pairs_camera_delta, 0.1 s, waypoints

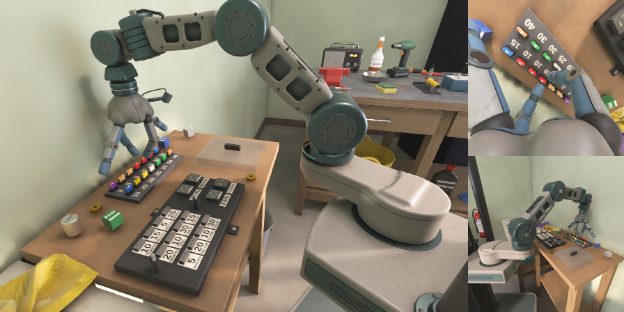R -257 -13 662, 2 87 50, -30 48 -82, 160, tips 0 -126 136, 18 0 157, 0 126 136, -18 0 157. Base. Camera 387, -2 -87 -50

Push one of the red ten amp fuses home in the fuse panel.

position x=-20 y=+18 z=+10 rotation rx=+0.1 ry=-0.1 rz=+0.1 thumb thumb_x=+0 thumb_y=+1 thumb_z=+0 index index_x=+0 index_y=+0 index_z=+0 middle middle_x=+0 middle_y=-1 middle_z=+0 ring ring_x=+0 ring_y=+0 ring_z=+0 | base forward=+1 left=+0 turn_left=+0.1
